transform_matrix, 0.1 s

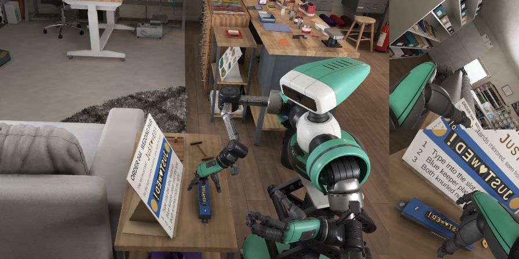R 493 37 61, 3 0 -100, 100 -7 3, 72, tips 15 -12 123, 15 106 123, 6 43 75, -10 40 66, -22 39 59. L 401 446 377, 65 -75 11, -76 -65 1, 96, tips 15 12 123, 21 -106 124, 4 -106 125, -13 -107 122, -28 -104 102. Base. Camera 678 1100 1029, -10 -84 -54, -99 9 6
right matrix: 0.069 0.997 0.035 0.493 0.998 -0.069 0.000 0.037 0.002 0.035 -0.999 0.061; gripper: 0.072; thumb: 0.015 -0.012 0.123; index: 0.015 0.106 0.123; middle: 0.006 0.043 0.075; ring: -0.010 0.040 0.066; little: -0.022 0.039 0.059
left matrix: -0.063 -0.758 0.649 0.401 0.092 -0.652 -0.752 0.446 0.994 0.012 0.111 0.377; gripper: 0.096; thumb: 0.015 0.012 0.123; index: 0.021 -0.106 0.124; middle: 0.004 -0.106 0.125; ring: -0.013 -0.107 0.122; little: -0.028 -0.104 0.102
base: 0.000 0.000 0.000

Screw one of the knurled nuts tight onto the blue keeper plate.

right matrix: 0.069 0.997 0.035 0.492 0.998 -0.069 0.000 0.036 0.002 0.035 -0.999 0.061; gripper: 0.069; thumb: 0.015 -0.008 0.124; index: 0.015 0.104 0.124; middle: 0.006 0.043 0.074; ring: -0.010 0.040 0.065; little: -0.021 0.039 0.059
left matrix: -0.063 -0.758 0.649 0.401 0.092 -0.652 -0.752 0.446 0.994 0.013 0.111 0.377
